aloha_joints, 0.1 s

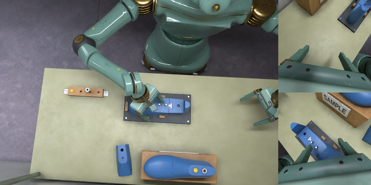R joints 108 47 -66 107 -115 95 -29, 602 -142 108, 27 46 -85, 86 -50 0, 87. L joints 108 64 -62 112 -109 101 -41, 563 242 118, 26 -43 -87, -86 -51 -1, 100. Torso joints 107. Base. Camera 747 -176 1114, -20 -3 -98, -12 99 -1
[1.878, 1.116, -1.080, 1.955, -1.896, 1.754, -0.709, 0.91, 1.893, 0.826, -1.150, 1.863, -2.002, 1.655, -0.503, 0.79, 0.107, 0.000, 0.000, 0.000]

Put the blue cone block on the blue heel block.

[1.879, 1.115, -1.080, 1.955, -1.896, 1.755, -0.709, 0.91, 1.897, 0.820, -1.161, 1.779, -2.072, 1.639, -0.418, 0.79, 0.107, 0.000, 0.000, 0.000]
